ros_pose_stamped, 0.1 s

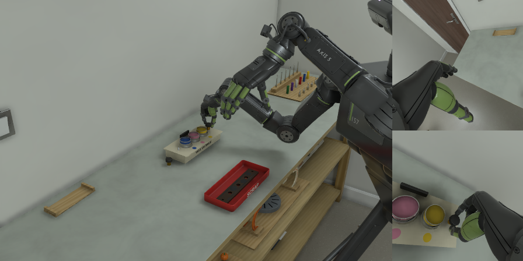R 376 -622 74, -1 -1 -100, 34 -94 1, 16, tips 14 26 124, 15 67 125, 7 45 63, -10 43 56, -22 42 51. L 532 44 452, 0 0 -100, -100 0 0, 96, tips 15 12 123, 21 -106 124, 4 -106 125, -13 -107 122, -28 -104 102. Base. Camera 965 909 885, -29 -84 -46, -95 33 0
right_pose: {position: {x: 0.3762, y: -0.6219, z: 0.0741}, orientation: {x: 0.985, y: 0.174, z: -0.004, w: 0.006}}
right_gripper: {position: 0.0155}
right_thumb: {thumb_x: 0.0144, thumb_y: 0.0257, thumb_z: 0.1242}
right_index: {index_x: 0.0153, index_y: 0.0674, index_z: 0.1252}
right_middle: {middle_x: 0.0067, middle_y: 0.0450, middle_z: 0.0626}
right_ring: {ring_x: -0.0104, ring_y: 0.0429, ring_z: 0.0557}
right_little: {little_x: -0.0219, little_y: 0.0416, little_z: 0.0510}
left_pose: {position: {x: 0.5317, y: 0.0435, z: 0.4517}, orientation: {x: -0.707, y: 0.707, z: 0.001, w: 0.000}}
left_gripper: {position: 0.0960}
left_thumb: {thumb_x: 0.0151, thumb_y: 0.0120, thumb_z: 0.1231}
left_index: {index_x: 0.0211, index_y: -0.1057, index_z: 0.1242}
left_middle: {middle_x: 0.0040, middle_y: -0.1062, middle_z: 0.1253}
left_ring: {ring_x: -0.0125, ring_y: -0.1069, ring_z: 0.1215}
left_little: {little_x: -0.0281, little_y: -0.1044, little_z: 0.1022}
base: {forward: 0.0000, left: 0.0000, turn_left: 0.000}

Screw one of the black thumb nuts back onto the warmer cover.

right_pose: {position: {x: 0.3766, y: -0.6218, z: 0.0739}, orientation: {x: 0.918, y: 0.397, z: -0.003, w: 0.006}}
right_gripper: {position: 0.0154}
right_thumb: {thumb_x: 0.0145, thumb_y: 0.0262, thumb_z: 0.1241}
right_index: {index_x: 0.0152, index_y: 0.0679, index_z: 0.1252}
right_middle: {middle_x: 0.0067, middle_y: 0.0440, middle_z: 0.0671}
right_ring: {ring_x: -0.0104, ring_y: 0.0409, ring_z: 0.0597}
right_little: {little_x: -0.0209, little_y: 0.0396, little_z: 0.0535}
left_pose: {position: {x: 0.5329, y: 0.0438, z: 0.4511}, orientation: {x: -0.707, y: 0.707, z: 0.001, w: 0.000}}
